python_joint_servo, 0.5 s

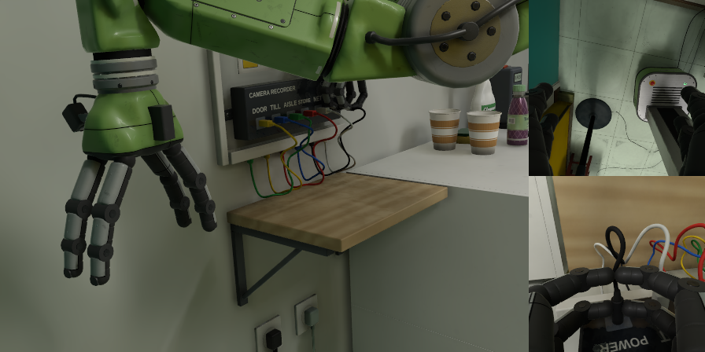R joints 29 28 43 34 139 138 20, 574 -417 173, 4 20 -98, 16 97 20, 0, tips 18 -9 129, 18 6 130, -18 12 129, -18 -11 129. L joints 35 -35 91 54 56 -143 111, 381 404 167, 0 0 -100, 0 -100 0, 126, tips 18 74 147, 18 -74 147, -18 -74 147, -18 74 147. Torso joints 822. Base. Camera -24 765 353, 56 -79 -24, -82 -56 -7
right.servo_j([0.510, 0.484, 0.755, 0.587, 2.425, 2.415, 0.357])
right.gripper.move(0.000)
right.move_thumb(0.018, -0.009, 0.129)
right.move_index(0.018, 0.006, 0.130)
right.move_middle(-0.018, 0.012, 0.129)
right.move_ring(-0.018, -0.011, 0.129)
left.servo_j([0.605, -0.603, 1.594, 0.934, 0.976, -2.489, 1.941])
left.gripper.move(0.126)
left.move_thumb(0.018, 0.074, 0.147)
left.move_index(0.018, -0.074, 0.147)
left.move_middle(-0.018, -0.074, 0.147)
left.move_ring(-0.018, 0.074, 0.147)
torso.move(0.822)
base.move(0.000, 0.000, 0.000)

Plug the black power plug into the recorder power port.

right.servo_j([0.512, 0.446, 0.839, 0.576, 2.374, 2.488, 0.306])
right.gripper.move(0.023)
right.move_thumb(0.018, -0.020, 0.131)
right.move_index(0.018, 0.019, 0.130)
right.move_middle(-0.018, 0.019, 0.131)
right.move_ring(-0.018, -0.019, 0.131)
left.servo_j([0.607, -0.607, 1.595, 0.937, 0.977, -2.490, 1.940])
